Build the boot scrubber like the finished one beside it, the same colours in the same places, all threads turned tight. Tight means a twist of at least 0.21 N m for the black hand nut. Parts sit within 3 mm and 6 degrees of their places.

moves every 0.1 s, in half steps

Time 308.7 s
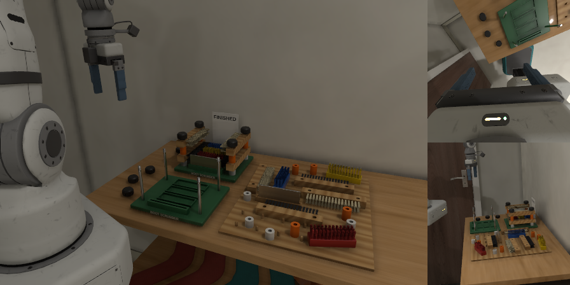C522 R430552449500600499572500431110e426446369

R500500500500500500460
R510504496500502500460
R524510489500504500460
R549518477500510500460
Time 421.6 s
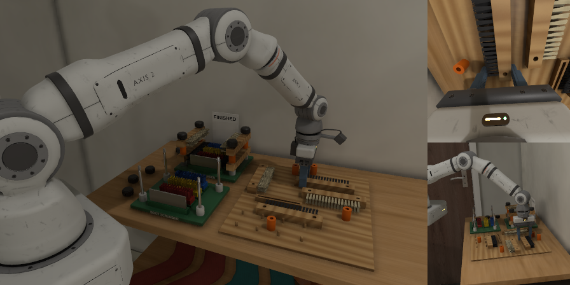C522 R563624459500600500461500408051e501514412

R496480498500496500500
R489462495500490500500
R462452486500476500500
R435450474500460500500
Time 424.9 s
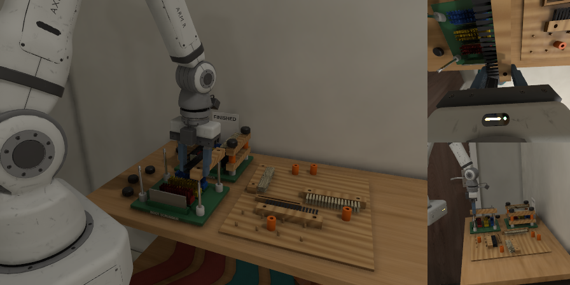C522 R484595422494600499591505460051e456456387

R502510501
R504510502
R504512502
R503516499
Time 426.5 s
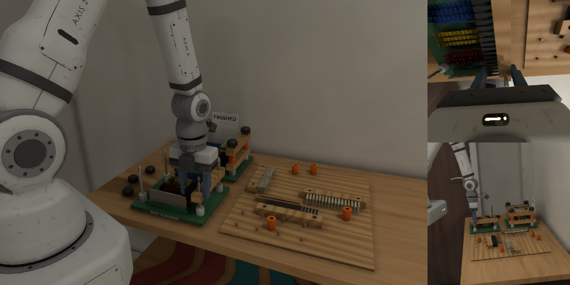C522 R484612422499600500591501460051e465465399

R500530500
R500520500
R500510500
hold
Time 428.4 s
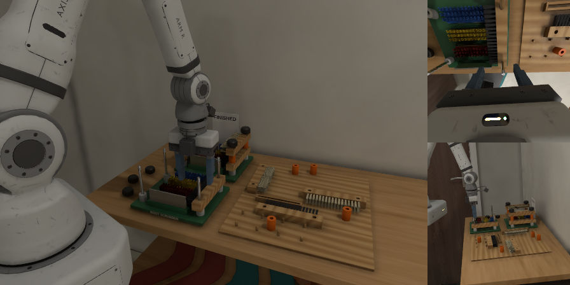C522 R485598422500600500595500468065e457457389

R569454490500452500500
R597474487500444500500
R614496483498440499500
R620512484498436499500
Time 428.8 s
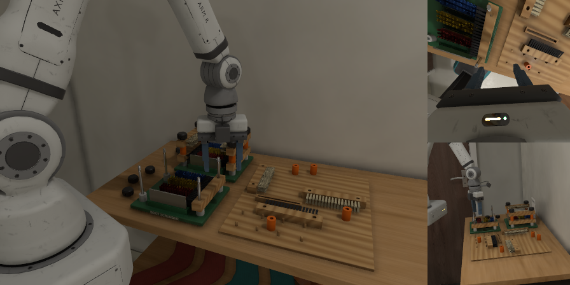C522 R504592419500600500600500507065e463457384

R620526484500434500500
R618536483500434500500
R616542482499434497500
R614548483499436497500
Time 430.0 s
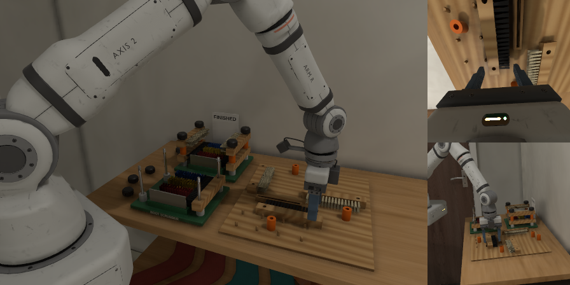C522 R556618412500600500540500592065e501488387

hold
hold
R500510500500502500500
R500520500
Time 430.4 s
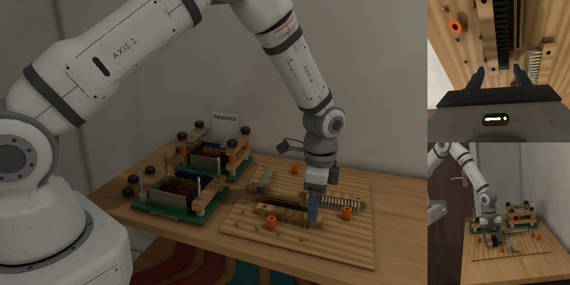C522 R556619412500600500541500591065e501489388

R500522500500502500500
R500514500500502500460
R498506499500500500460
R500502500500498500460
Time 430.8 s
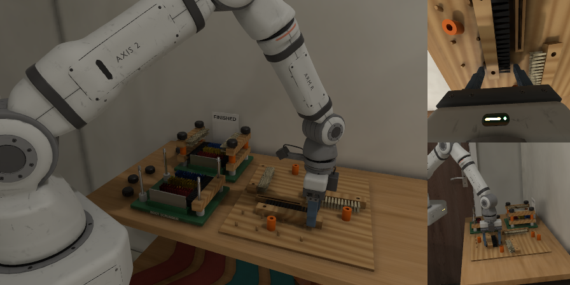C522 R556622412500600500541500591065e503491388

hold
hold
hold
R500498500500500500460
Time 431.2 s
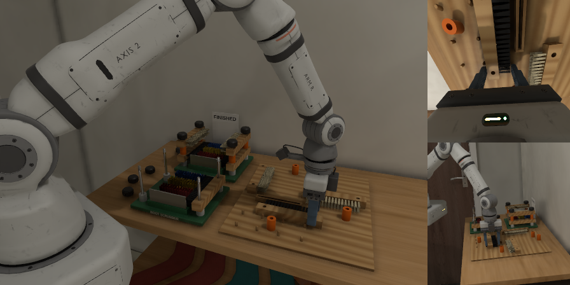C522 R556622412500600500541500591055e503491388

R500498500500500500460
R500498500500500500490
R498500499500500500490
R498500499500500500490
hold
R500496500
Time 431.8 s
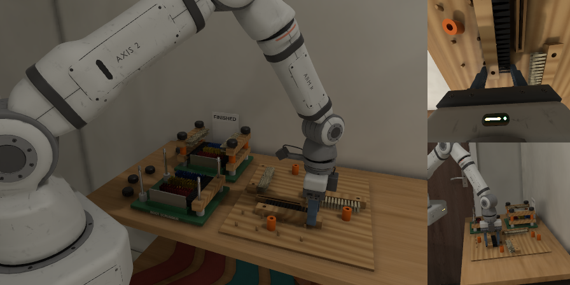C522 R556622412500600500541500591051e503491388

R500478500
R497458501500502500500
R485434504500514500500
R470418509500526500500
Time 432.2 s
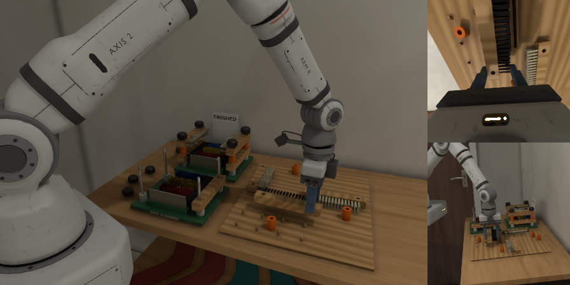C522 R555614413500600500545500589051e499485387

R443414517500534500500
R419420522499540502500
R406428527501544503500
R398438530501544503500
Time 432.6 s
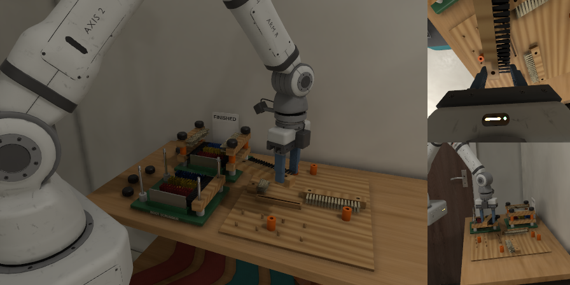C522 R537595418501600500572499570051e483470386

R393448532501544503500
R390454534499544502500
R388460533499544502500
R386464534501542503500
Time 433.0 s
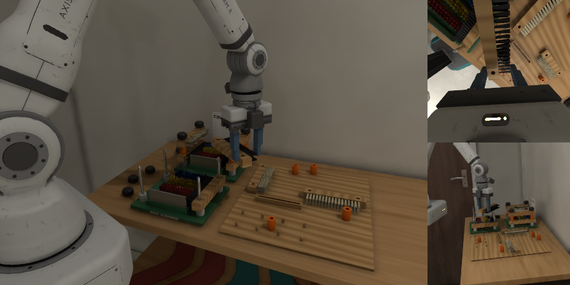C522 R516586424501600500589500546051e466459385

R386468534502542501500
R385474536502544501500
R382480537501544503500
R382484537501544503500
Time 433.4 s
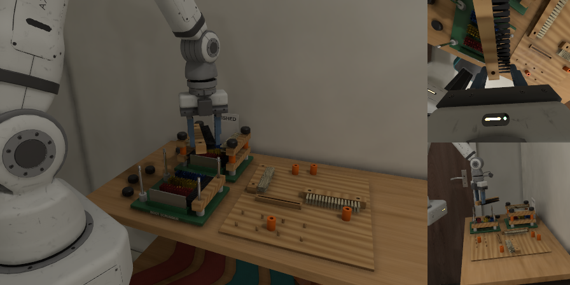C522 R491580431501600500599499515051e450452383

R382490537501544503500
R383498535501542503500
R387510535501540503500
R397524532501540503500
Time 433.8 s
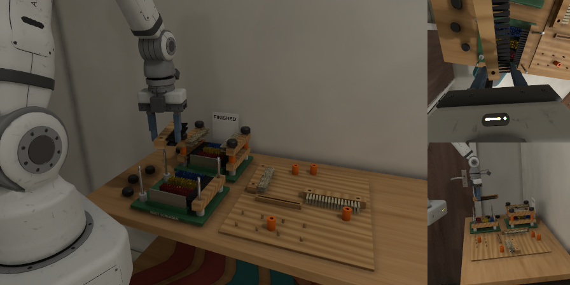C522 R463580439501600500598499480051e439450383

R419536526501534503500
R442544519499526502500
R467542512500520500500
R487534505502514501500
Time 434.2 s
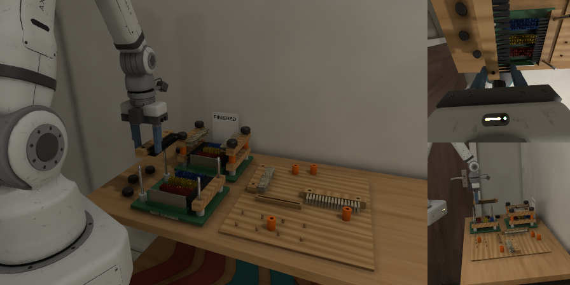C522 R452589442500600499592499462051e437453391

R497518501
hold
hold
R494500489497502497500
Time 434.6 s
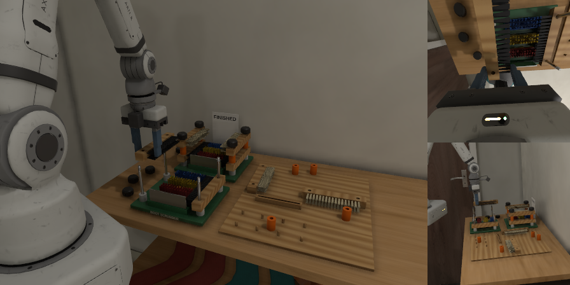C522 R452591442500600500592500460051e437454393

R490500478493502495500
R487500475493500495500
R490500478493500495500
R494502484
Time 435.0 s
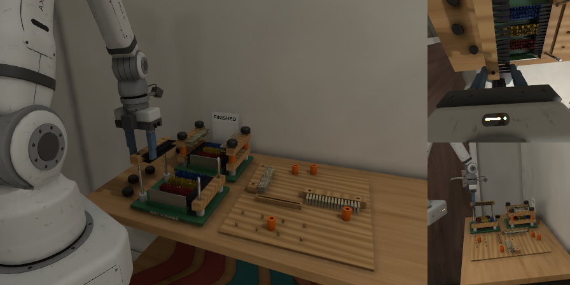C522 R450591437504600495591494459051e435453392

R498506495
R500508500
R500508500
R500510500
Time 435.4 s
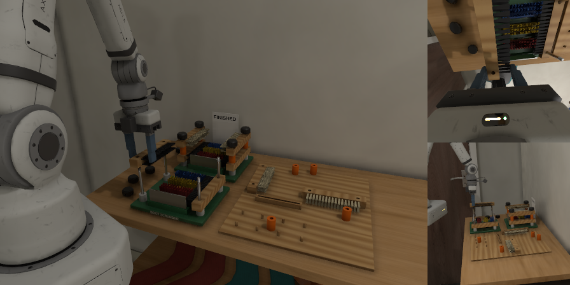C522 R449593437504600495591494459051e436454393

R500510500
R499510502
R498508504
R498512504
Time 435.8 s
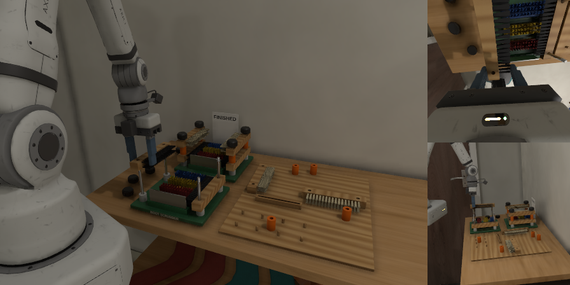C522 R449595437504600494591494459051e436455396

R499518502502500501500
R498520499505500504500
R500516500508500506500
R500508500
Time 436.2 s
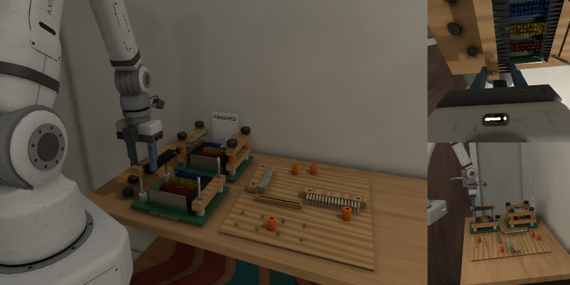C522 R450599437501600498591498459051e438456398

hold
hold
R501514498502500501500
R501530498503500503500
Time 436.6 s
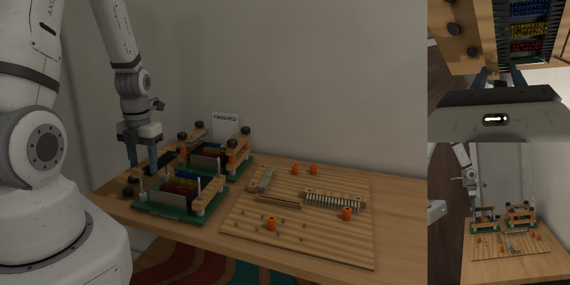C522 R450601437501600499591499459051e438457399

R501544498503500503500
R500550500
R500548500
R500540500
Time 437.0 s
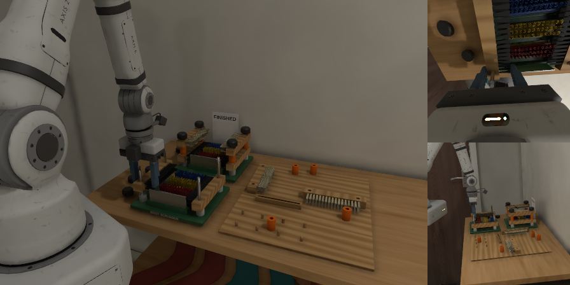C522 R450611437500600500591500459051e442463409

R500530500
R500520500
R500510500
hold
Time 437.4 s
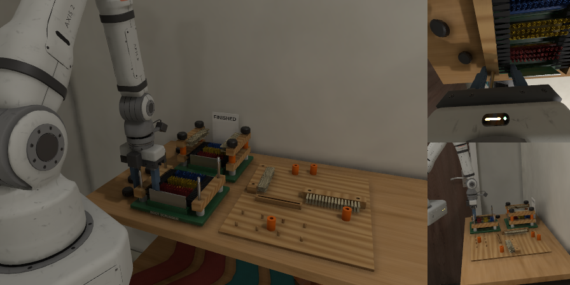C522 R450615437500600500591500459051e443466413

hold
R500500500500500500511
hold
R500498500
R500498500
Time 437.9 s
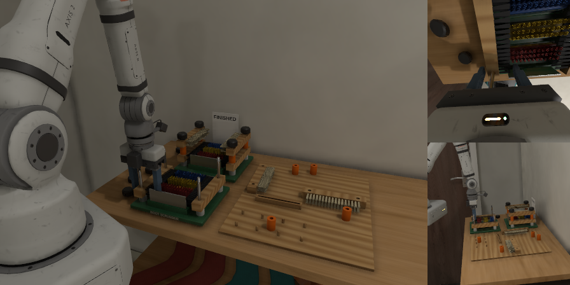C522 R450615437500600500591500459062e443466413

hold
hold
hold
hold
R500480500
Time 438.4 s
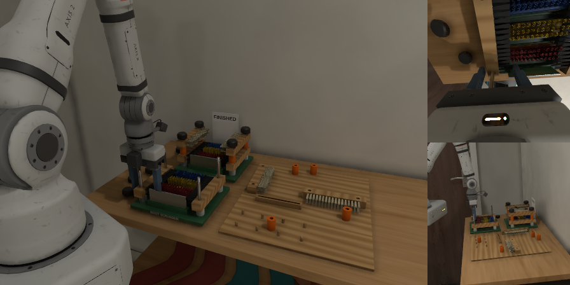C522 R450615437500600500591500459062e443466413

R500458500
R499430497
R501410498
R501398498
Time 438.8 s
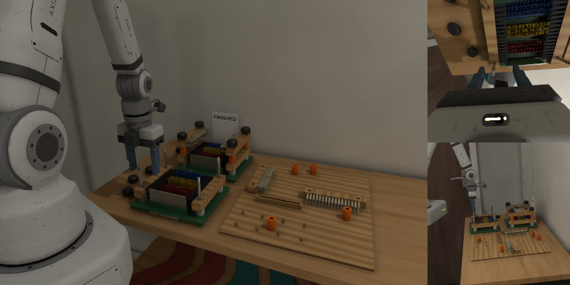C522 R450601437500600500591500459062e439457400

R503400497498500499473
R522428490495498502500
R547460481491496505500
R578488470487494505500
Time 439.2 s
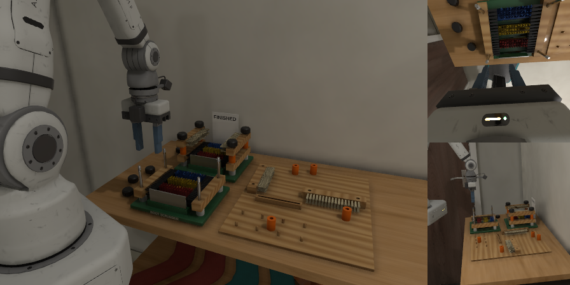C522 R455585434498600497592500461045e437451385

R600502460482492506500
R608514455482492507500
R611524454482492506500
R611530454481492505500
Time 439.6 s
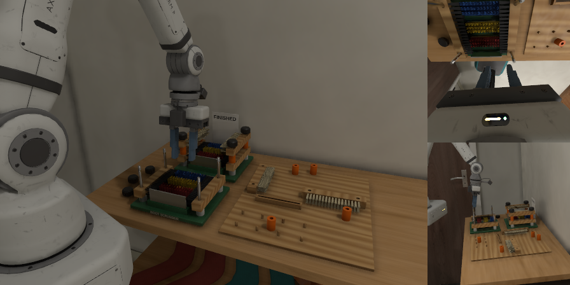C522 R477587426494599484594501466035e449454389

R608534455481492505500
R608538457481492505500
R608540457481492503500
R606544456481492503500
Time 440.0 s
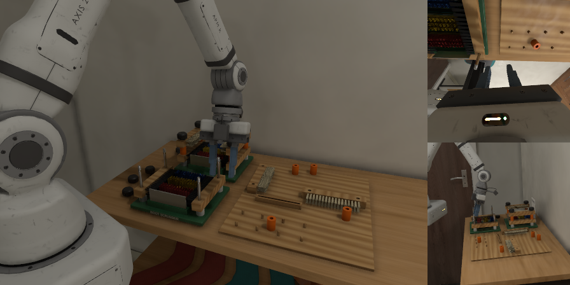C522 R501594416491595470596501471035e467463395

R603550457481492503500
R595554460481492503500
R587554465483492504500
R569552471486492503500
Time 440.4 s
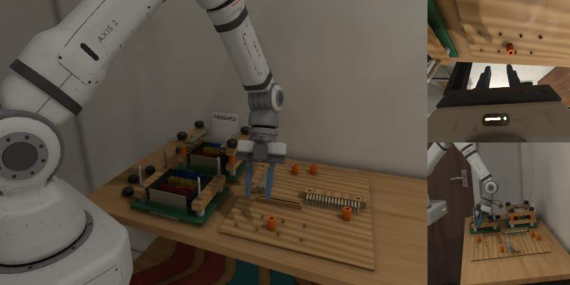C522 R521605408489590458597501477035e484477399

R551548478488494502500
R531540489492496499500
R516532494494498499500
R505518498
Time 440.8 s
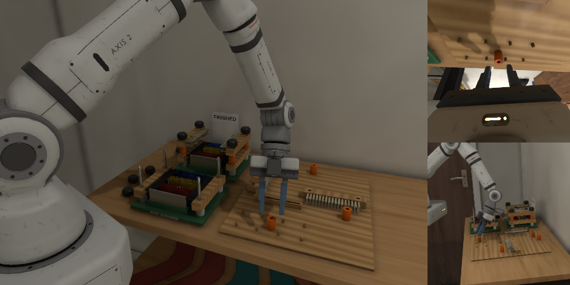C522 R529614405489587451598500479035e491487402

hold
hold
hold
R500512500
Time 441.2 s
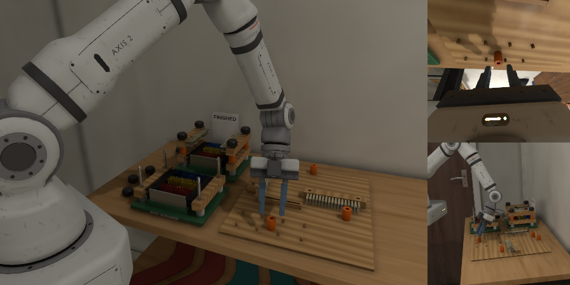C522 R529615405490587451598500479035e492487402

R500524500
R500528500500502500500
R501524498
R499520497
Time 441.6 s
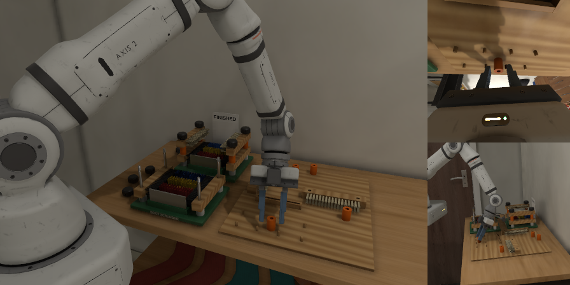C522 R529621405489587451598500479035e494491403

R500514500500500500465
R501506503501498498500
hold
hold
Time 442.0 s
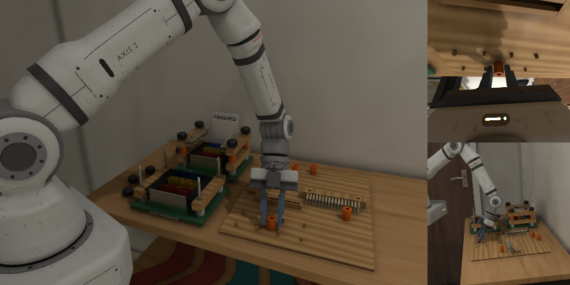C522 R529622405490587451598499479022e494492404

hold
hold
hold
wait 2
R498480499
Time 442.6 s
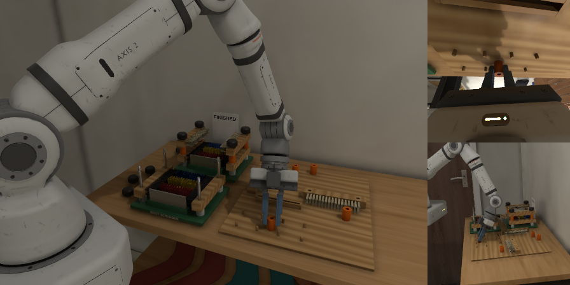C522 R529622405490587451598500479019e494492404

R496458500
R479434508
R458422517
R435422531
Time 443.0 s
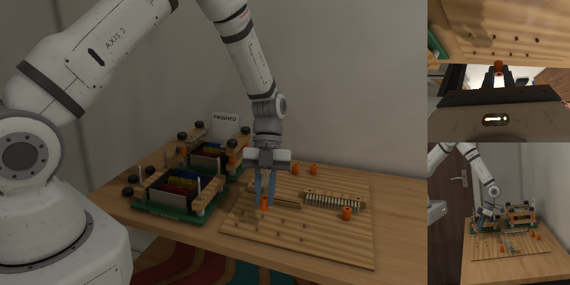C522 R523607408491587452598499480019e487482402

R414430537499502502500
R403440543
R398450546
R395460548501502503500
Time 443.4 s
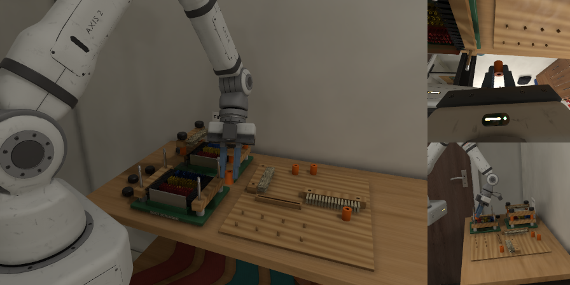C522 R505596415490587451598499479019e472471403

R392466550
R392470550
R389476551500502500500
R389480551
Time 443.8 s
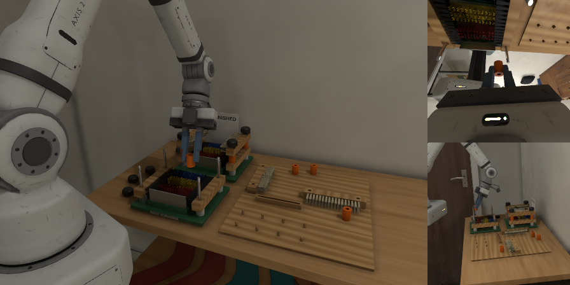C522 R478588427490587451598499478019e457465405

R389486551499504502500
R392492550
R400498546
R416504540
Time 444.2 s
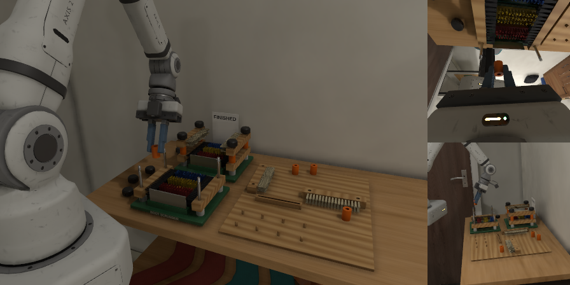C522 R456587437489587451597499477019e445464409

R434510533
R456516521
R476518511502502501500
R490512504
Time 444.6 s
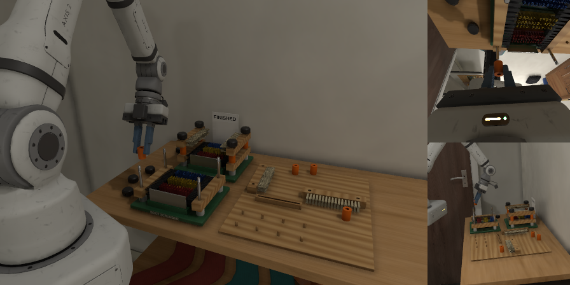C522 R447590441488587452597500476019e440465413

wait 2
R500500500
hold
R497502492499500497500
R494504482
